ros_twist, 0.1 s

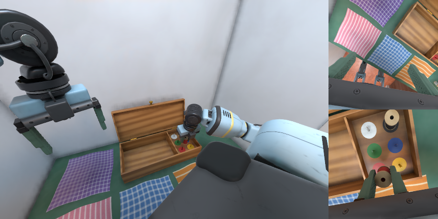R 372 -437 133, 18 -9 -98, -39 -92 2, 29. L 431 -29 406, 0 0 -100, 0 -100 0, 110. Base. Head -42 33. Camera 131 -60 617, 62 -56 -55, -67 -74 0

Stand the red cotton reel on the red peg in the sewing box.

right_twist: {linear: {x: -0.004, y: 0.047, z: -0.048}, angular: {x: 0.02, y: -0.06, z: 0.07}}
right_gripper: {position: 0.024}
left_twist: {linear: {x: 0.000, y: 0.000, z: 0.000}, angular: {x: 0.00, y: 0.00, z: 0.00}}
left_gripper: {position: 0.110}
cmd_vel: {linear: {x: 0.000, y: 0.000}, angular: {z: 0.00}}
head: {pan: 0.00, tilt: 0.00}
